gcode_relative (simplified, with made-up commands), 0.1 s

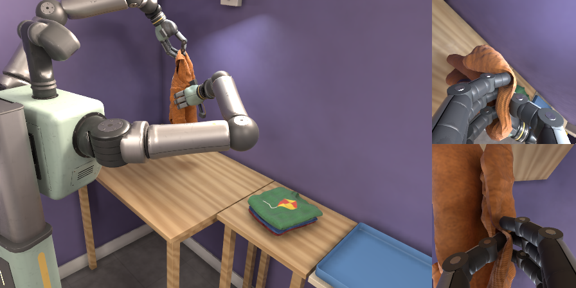R 584 -107 348, 25 84 -48, -96 27 -2, 0, tips 0 -5 142, 23 4 144, 0 12 146, -23 4 144. L 654 -61 528, 39 -43 -81, 26 -80 55, 0, tips 0 4 143, 23 -2 144, 0 -13 148, -23 -2 144. Base. Camera -514 -851 788, 80 41 -43, 48 -87 6

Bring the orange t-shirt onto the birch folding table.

T1 G91 G1 X-0.4 Y-6.4 Z3.6 A-1.5 B-0.3 C-0.5 S0.0
T2 G91 G1 X-0.5 Y1.9 Z-0.9 A-0.3 B0.2 C1.5 S0.0
